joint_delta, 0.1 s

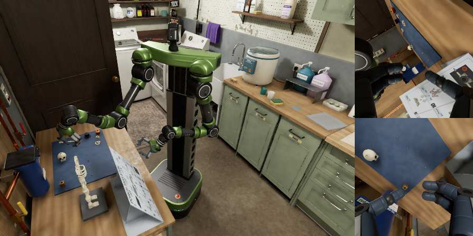R joints 3 42 88 -37 -110 -133, 665 -306 254, -3 3 -100, -35 93 4, 30, tips 0 -25 129, 12 24 131, -12 22 131. L joints -31 -25 135 -1 -66 -53, 388 -42 144, 44 -85 -29, 42 48 -77, 40, tips 0 29 129, 12 -28 131, -12 -28 131. Torso joints 576. Base. Camera 1125 692 1069, -71 -43 -55, -52 85 2

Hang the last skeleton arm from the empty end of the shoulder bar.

R548464511474491552493t500506497i500495498m500495498 L500500500500500500500t500500500i500499500m500500500 B500500500
